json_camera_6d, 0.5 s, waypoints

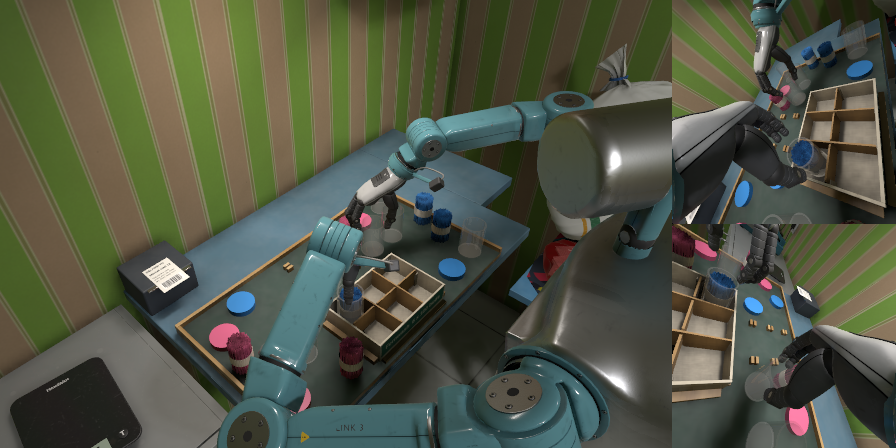R 82 3 1111, 2 76 65, -99 12 -12, 46, tips 15 17 124, 21 77 126, 4 78 125. L 22 110 947, 6 76 65, 3 65 -76, 57, tips 15 -11 125, 21 -83 125, 4 -83 125. Base. Camera 824, -2 -77 -64
{"right": {"position": [0.082, 0.003, 1.111], "rotation": [0.167, 0.635, -0.754, -0.986, 0.121, -0.117], "gripper": 0.046, "thumb": [0.015, 0.017, 0.124], "index": [0.021, 0.077, 0.126], "middle": [0.004, 0.078, 0.125]}, "left": {"position": [0.022, 0.110, 0.947], "rotation": [0.998, -0.068, -0.015, 0.032, 0.645, -0.763], "gripper": 0.057, "thumb": [0.015, -0.011, 0.125], "index": [0.021, -0.083, 0.125], "middle": [0.004, -0.083, 0.125]}, "base": [0.000, 0.000, 0.000]}

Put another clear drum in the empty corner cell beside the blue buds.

{"right": {"position": [0.101, 0.015, 1.007], "rotation": [0.106, 0.639, -0.762, -0.994, 0.084, -0.067], "gripper": 0.031, "thumb": [0.016, 0.028, 0.123], "index": [0.021, 0.070, 0.125], "middle": [0.004, 0.072, 0.124]}, "left": {"position": [-0.050, 0.136, 0.889], "rotation": [0.999, -0.045, 0.006, 0.034, 0.638, -0.769], "gripper": 0.058, "thumb": [0.015, -0.011, 0.125], "index": [0.021, -0.084, 0.125], "middle": [0.004, -0.084, 0.125]}, "base": [0.000, 0.000, 0.000]}
